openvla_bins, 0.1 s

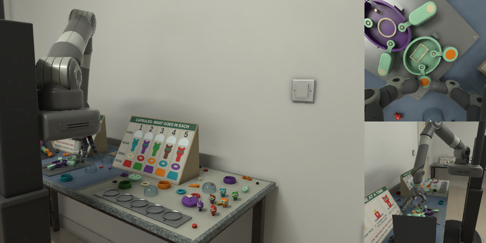R -506 186 1490, -1 98 20, 2 -20 98, 17, tips 0 -22 158, 30 116 164, 0 18 160, -30 116 165. Base. Camera 441, 1 -99 -15

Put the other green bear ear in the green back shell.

128 128 128 128 128 128 22 128 127 129 128 127 129 128 128 128 128 127 129 128 128 128
